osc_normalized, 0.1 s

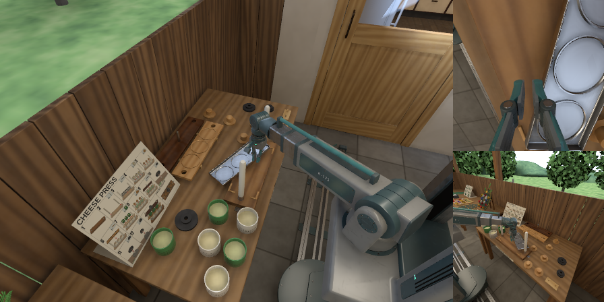R 495 -334 102, -3 9 -100, 97 -23 -5, 10. Base. Camera 328 480 1030, 25 -64 -73, -93 -36 -1

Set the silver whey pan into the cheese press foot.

[0.076, 0.069, -0.017, -0.047, 0.053, -0.082, 0.79, 0.000, 0.000, 0.000]
